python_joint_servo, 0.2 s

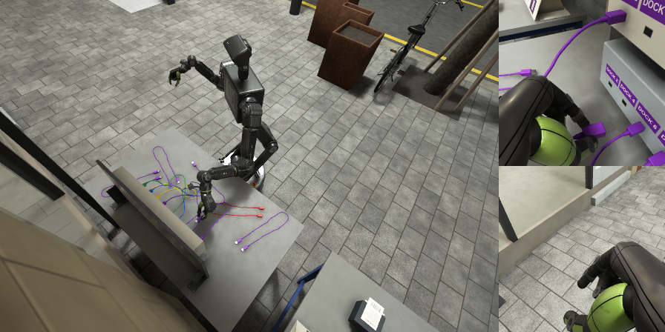R joints -6 33 43 123 50 -85 43, 401 -447 186, 41 45 -79, 74 -67 0, 18, tips 15 24 124, 15 70 125, 6 43 74, -10 40 66, -21 39 59. L joints 18 35 14 89 -12 -88 103, 473 626 118, 53 23 -82, 40 -92 0, 3, tips 17 -35 124, 16 -59 125, 7 -45 63, -10 -43 55, -22 -42 51. Torso joints 458. Base. Camera 485 1130 1310, -26 -51 -82, -93 36 8
right.servo_j([-0.105, 0.571, 0.757, 2.148, 0.869, -1.475, 0.755])
right.gripper.move(0.018)
right.move_thumb(0.015, 0.024, 0.124)
right.move_index(0.015, 0.070, 0.125)
right.move_middle(0.006, 0.043, 0.074)
right.move_ring(-0.010, 0.040, 0.066)
right.move_little(-0.021, 0.039, 0.059)
left.servo_j([0.318, 0.618, 0.252, 1.557, -0.210, -1.540, 1.797])
left.gripper.move(0.003)
left.move_thumb(0.017, -0.035, 0.124)
left.move_index(0.016, -0.059, 0.125)
left.move_middle(0.007, -0.045, 0.063)
left.move_ring(-0.010, -0.043, 0.055)
left.move_little(-0.022, -0.042, 0.051)
torso.move(0.458)
base.move(0.000, 0.000, 0.000)

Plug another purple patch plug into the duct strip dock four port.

right.move_ring(-0.010, 0.041, 0.066)
left.servo_j([0.422, 0.605, 0.221, 1.287, -0.294, -1.415, 1.895])
left.gripper.move(0.000)
left.move_thumb(0.020, -0.061, 0.112)
left.move_index(0.022, -0.032, 0.112)
left.move_ring(-0.011, -0.043, 0.056)
left.move_little(-0.021, -0.041, 0.052)
